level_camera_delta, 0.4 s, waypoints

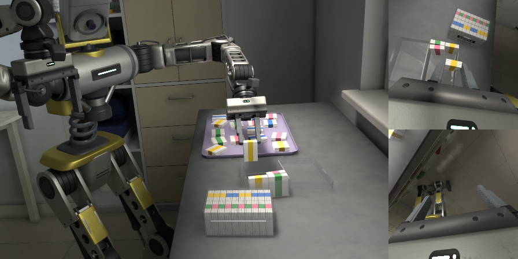R -312 210 770, 0 100 0, -57 0 -82, 110. L 120 387 992, -1 74 -68, -100 0 2, 37. Base. Camera 518, -3 33 94, 100 8 0

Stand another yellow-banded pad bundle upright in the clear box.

R500500500 L499502492496500499499 B500500500
